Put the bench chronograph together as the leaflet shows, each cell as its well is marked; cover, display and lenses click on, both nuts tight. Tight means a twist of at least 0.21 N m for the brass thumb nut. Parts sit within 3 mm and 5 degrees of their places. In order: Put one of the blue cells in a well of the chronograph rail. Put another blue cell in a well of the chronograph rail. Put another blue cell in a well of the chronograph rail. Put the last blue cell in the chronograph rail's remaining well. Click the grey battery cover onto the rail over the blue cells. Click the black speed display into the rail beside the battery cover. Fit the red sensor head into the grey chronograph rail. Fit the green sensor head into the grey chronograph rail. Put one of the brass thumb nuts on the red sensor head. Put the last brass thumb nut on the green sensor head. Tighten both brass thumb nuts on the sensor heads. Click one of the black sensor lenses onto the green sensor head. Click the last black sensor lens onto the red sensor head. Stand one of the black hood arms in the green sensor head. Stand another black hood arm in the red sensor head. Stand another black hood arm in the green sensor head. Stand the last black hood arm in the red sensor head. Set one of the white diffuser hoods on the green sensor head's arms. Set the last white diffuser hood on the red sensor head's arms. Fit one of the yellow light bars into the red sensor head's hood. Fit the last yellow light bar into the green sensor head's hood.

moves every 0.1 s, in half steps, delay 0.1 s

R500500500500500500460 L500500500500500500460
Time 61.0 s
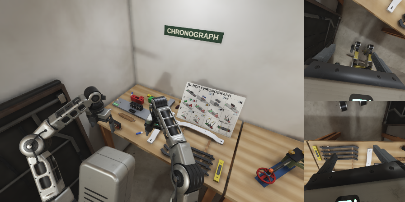C539 R503663373500600500405500532110e524630307 L430659383500600500595500468110e380633340

R505496514508500497460 L505496514508500497460
R513490535520500493460e503504505 L513490535520500493460
R520482559532500490460e506504505 L520482559532500490460e501502504
R527476579544500486468e508504504 L527474579544500486471e499504506
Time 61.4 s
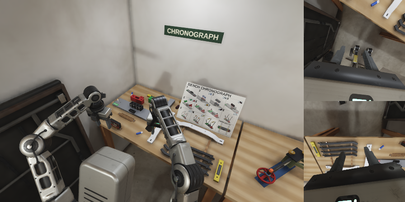C539 R505662378503599510405500532044e524630307 L432657388503599510595500468041e380632340

R529470590550500484500e506502501 L529472590550500484500
R529468590552500483500e508504501 L529470590552500483500e494512509
R526472577544500486500e511504502 L526472577543500484500e490514514
R519480558533500488500e508502501 L519478558533500488500e493510510
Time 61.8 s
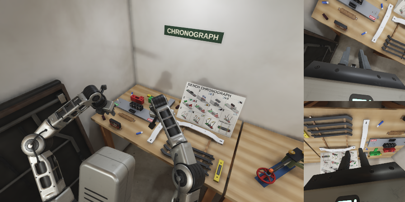C539 R511656396515589544405500532026e525631308 L438651406514589544595500468026e380634342

R510486535521500492500 L513486535521500492500
R505494514
hold
R500500500
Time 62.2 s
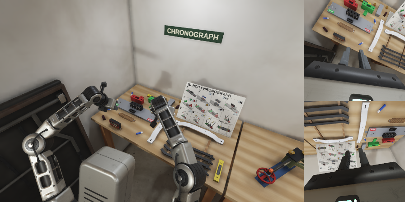C539 R513653403518582554405500532026e526632309 L441649413518582554595500468026e379635343

hold
R499498498 L500498500
R500490500e502488499 L500490500e500488500
R500478500e502476499 L500478500e500476500
R500468500e500466500 L500468500e499466498
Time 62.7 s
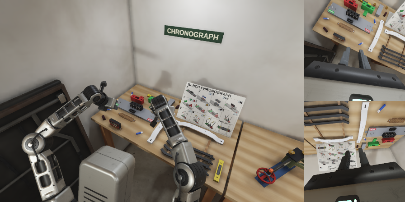C539 R513652403518582555405500532026e526631309 L441647413518582554595500468026e379634343

R500460500e500462500 L500460500e500460500
R500450500e496458501 L500450500e503456500
R500446500e494458502 L500446500e506454498
R500452500e498458501 L500454500e503456498
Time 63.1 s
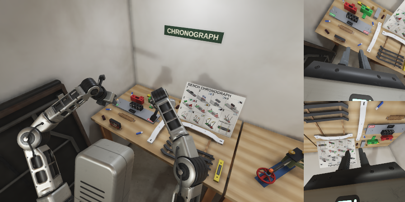C539 R513642403518582554405500532026e526623309 L441637413518582554595500468026e380626343

R500460500e502458499 L500458500e500458500
R500462500e502458499 L500460500e498460501
R500458500e500458500 L500458500e500460500
R500456500e500458500 L500458500e500458500
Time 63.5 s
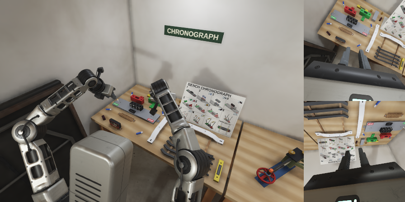C539 R513632403518582554405500532026e525614309 L441628413518582554595500468026e380616343

R500456500e500458500 L500458500e500458500
R500460500e500458500 L500460500e497458500
R500462500e500458500 L500460500e499458498
R500460500e500458500 L500458500e500458500
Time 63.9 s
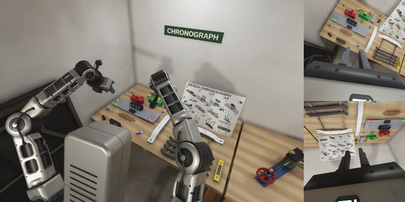C539 R513623403518582554405500532026e525604309 L441618413518582554595500468026e380607343

R500458500e500458500 L500458500e500460500
R500458500e500460500 L500460500e498460501
R500458500e500460500 L498460501e500460500
R500462500e502460499 L500462500e497460500
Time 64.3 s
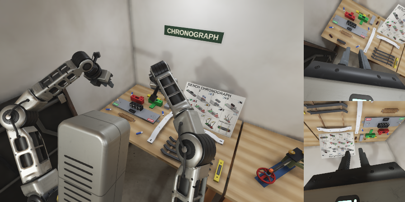C539 R513614403518582554405500532026e525595309 L441609413518582554595500468026e380598343

R500462500e502458499 L500462500e497460500
R501458502e500458500 L500458500e500458500
R500460500e502458499 L500460500e500458500
R500468500e506458498 L500468500e496462501
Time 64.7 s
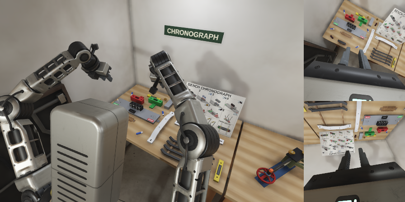C539 R513605403518582555405500532026e525586309 L441600413518582554595500468026e380589343

R500478500e506466498 L500478500e494472502
Re503484498 L500490500e497486500
R500498500
hold
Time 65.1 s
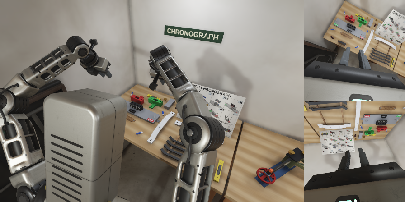C539 R513602403518582554405500532026e526580309 L440597413518582554595500468026e379583343

hold
hold
hold
B502500504
B507500513
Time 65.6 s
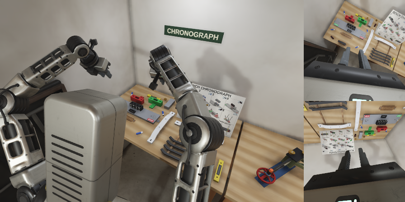C539 R513601403518582554405500532026e526580309 L440597413518582554595500468026e379583343

B514500524
R498502504 B521501536
L498502504 B528501546
B533502555
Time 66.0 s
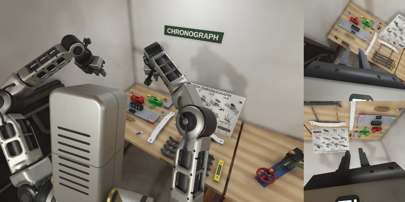C539 R504601414514582556403500524026e525580318 L430597418514582556597500476026e376583343

R498500504 L498500501 B537502563
R497500502500498500500 L497500500 B540502569
B543503574
B545503577
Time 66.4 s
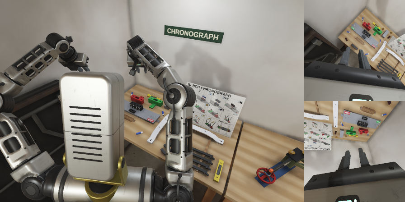C539 R478601437502582557400500504026e518580346 L405597426503582557600500496026e367583342

B545503578
B545503578
B544504575
B541503571
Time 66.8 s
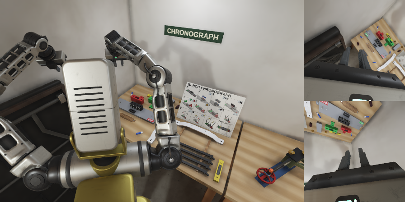C539 R442601457488582556402500480026e503580378 L374597429489582556598500519026e357583339

B537503565
B533502557
L502498499 B528501548
B522501539
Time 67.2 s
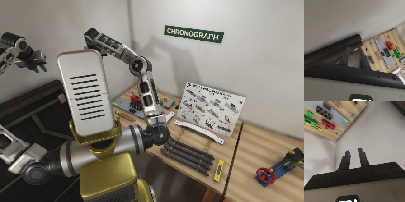C539 R410601467478582553408500462026e483580402 L348597427479582553593500538026e348583334

R504498499 B516500528
L502498499 B510500516
R504498499 L506498501
R503500500500502500500
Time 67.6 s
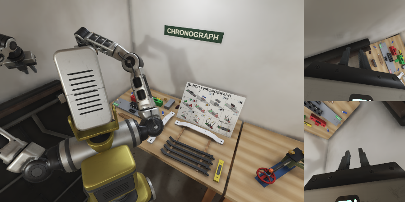C539 R398601469474582551411500455026e474580411 L339597425475582551590500544026e345583332

hold
R500500500500500500500
hold
hold
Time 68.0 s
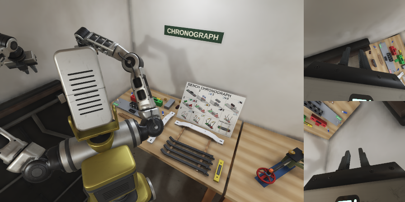C539 R398601469475582552410500456026e474580411 L340597425475582551590500544026e345583332

hold
R527488496493512507500
R556474492485524513500
R586462486480530517500
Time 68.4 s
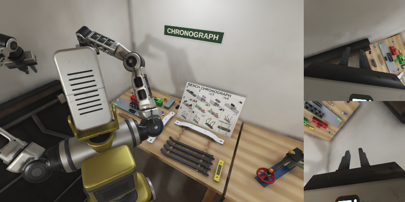C539 R402600469475583550408495462026e475579411 L339597425475582551590500544026e345583332

R604464480480530520500
R615476479480524520500e617494505
R619494481480516517500e623510511
R620514486482510516500e628532517
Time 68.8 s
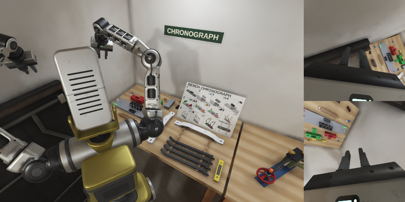C539 R425594465472586542404478482026e495576411 L340597425475582551590500544026e345583332

R615530489483504514500e626548518
R611544494487500512500e619566523
R604558497487496509500
R597574505487496506500
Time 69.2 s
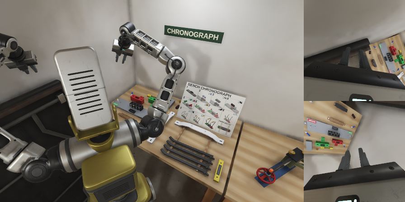C539 R449601463464587534407466487026e523586415 L340597425475582551590500544026e345583332

R589584508489496505500
R576594507490498503500
R566604507490500500500
R552612507491504494500
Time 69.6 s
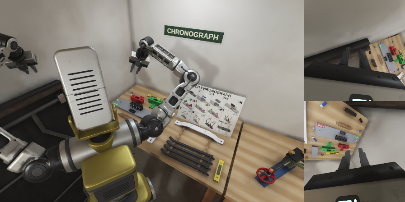C539 R468620464460588526409461488026e542604416 L340597425475582551590500544026e345583332

R539616507493510490500
R523620501495516486500
R512622496496520483500
R499622491497526482500
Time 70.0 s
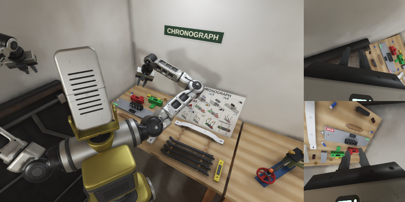C539 R475646465469592525405468498026e550618415 L340597425475582551590500544026e345583332

R489622488498530480500
R481618484501534477500
R475616479503538476500
R470614475503542476500e425494563
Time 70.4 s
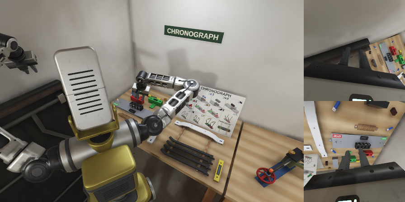C539 R472672462491595529404484521026e547620419 L340597425475582551590500544026e345583332

R466612473504544478500
R464608467505546479500
R463604462507550478500
R465602454509556479500
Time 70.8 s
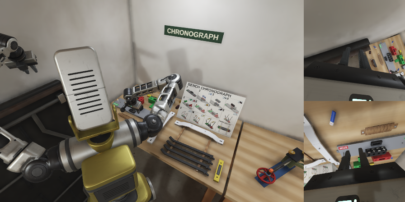C539 R465697455518594531414499552026e526619434 L340597425475582551590500544026e345583332

R468594444510560480500
R475570427511564485500
R485544413511564492500e415538509
R496514419510550497500
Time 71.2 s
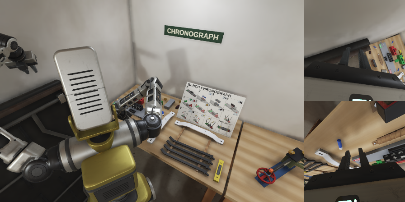C539 R459715441543587523446504584026e497629443 L340597425475582551590500544026e345583332

R505492438506534501500
R504488468502518503500
hold
R500500500
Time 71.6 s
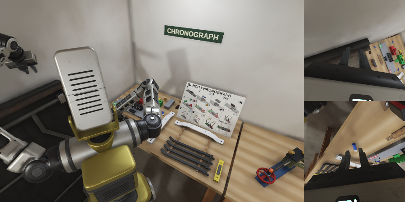C539 R459714430547587517466500594026e492631443 L340597425475582551590500544026e346583332

R500500500500500500500
R500500500
R501502502
R510516503
R519532506
R525540507
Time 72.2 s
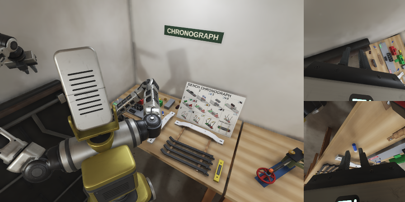C539 R460717431547587517466500594026e492631443 L340597425475582551590500544026e345583332

R526542509
R523538508
R520532508
R512520504e513518498
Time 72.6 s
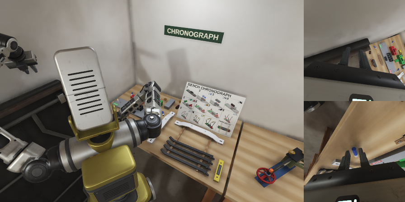C539 R466725433547587517466500594026e495636443 L340597425475582551590500544026e345583332

R504506502500500500483
hold
hold
R500500500
R500500500500500500496
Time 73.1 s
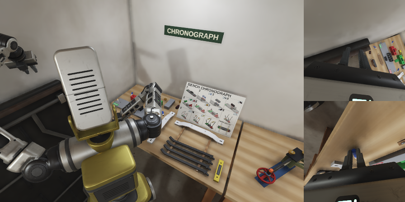C539 R467727433547587517466500594013e497638443 L340597425475582551590500544026e345583332

R500500500500500500504
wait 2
R500470500
R499440506501500504500
R495428528502504523500
R491428556503508542500
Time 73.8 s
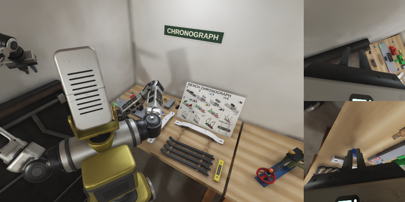C539 R466719434544588517466498594013e500634443 L339597425475582551590500544026e345583332

R485432582502510558500
R479440598502510568500
R477452609499512572500
R478460614495512572500
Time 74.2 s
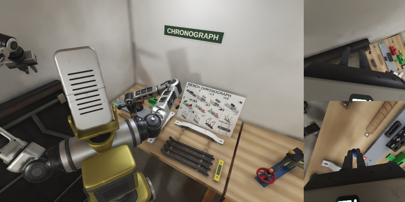C539 R463705453502599516477485596013e526628436 L340597425475582551590500544026e345583332

R480470617492512572500
R481478619489512571500
R482490616487510568500
R482498613486508566500
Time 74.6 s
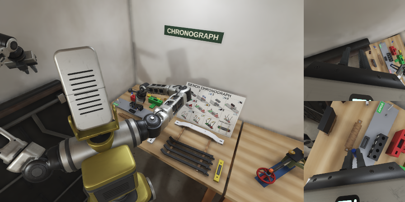C539 R459698478453587512495484599013e540634428 L340597425475582551590500544026e345583332

R485504599486508559500
R488508583486506549500
R487510571487502544500
R489520554490500534500
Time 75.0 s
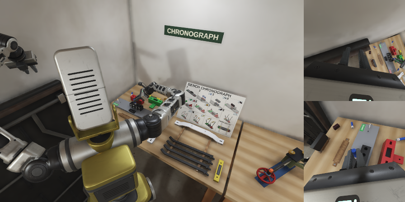C539 R456699499422562507505495600013e533645432 L340597425475582551590500544026e345583332

R493528535492500523500
R496522515495502511500
hold
R500502500500500500500
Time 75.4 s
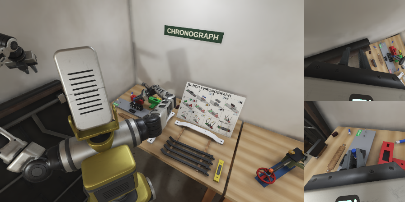C539 R455703505414550505506500600013e522654436 L340597425475582551590500544026e345583332

hold
hold
R504504499
R506510498
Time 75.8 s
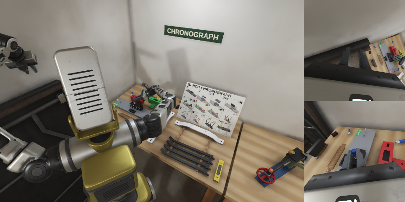C539 R455703505414550505505500600013e521654436 L340597425475582551590500544026e345583332

R504510499
R500506500
R498504501
R497508500
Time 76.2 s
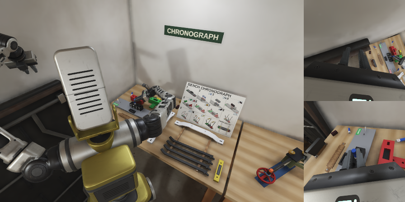C539 R456705505414550504505500600013e521655436 L340597425475582551590500544026e345583332

R500516500
R500526500
R500530500
R500528500
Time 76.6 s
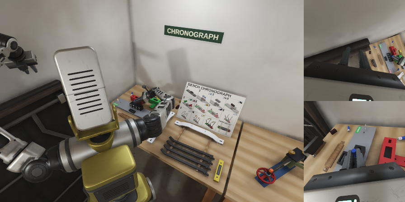C539 R456709505414550504505500600013e519657436 L340597425475582551590500544026e345583332

R500516500
hold
R500500500
hold
R500500500498500501510
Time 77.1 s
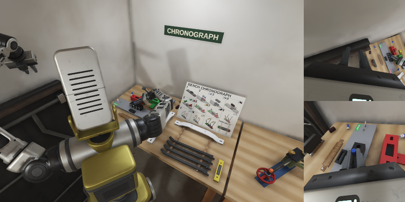C539 R456712505414550505505500600013e517659436 L340597425475582551590500544026e345583332

R500500500498500501509
R502496499
R507474500
R517454500498502497500e534464500
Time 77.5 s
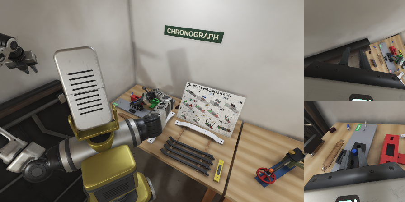C539 R456711505413550504505501600022e517659436 L340597425475582551590500544026e345583332

R535460497484506487500
R550478491468512479504
R561494489456520470500
R568504488450526464500
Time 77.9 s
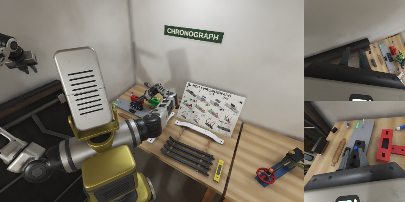C539 R465704504420560501513516598026e523651436 L340597425475582551590500544026e345583332

R570508487451530462500
R572512488454532459500
R572512488458534459500
R572512488460536457500
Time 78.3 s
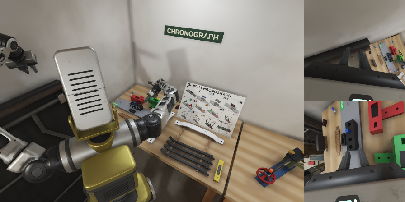C539 R480706501440579492543541581026e525645437 L340597425475582551590500544026e345583332

R572512488463540455500
R571512489468542454500
R571514489471542452500
R572516488474544453500
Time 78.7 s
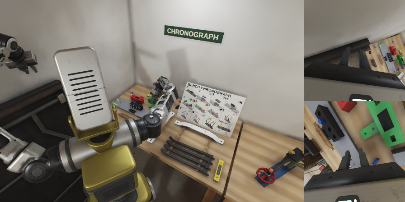C539 R496709499465592484577538551026e523641438 L340597425475582551590500544026e345583332

R572516488478544452500
R569516490484544453500
R560516491489538457500
R547514491492530464500
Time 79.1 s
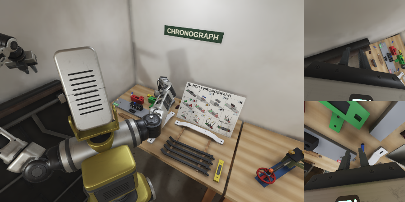C539 R511712496492597476598512518026e519640439 L340597425475582551590500544026e345583332

R527508496496518481500
hold
hold
R499500498500498500500
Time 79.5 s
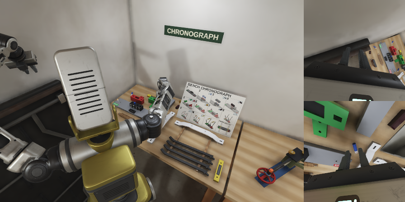C539 R516713496501597474600500506026e516642440 L340597425475582551590500544026e345583332

hold
hold
R500518497
R501536492
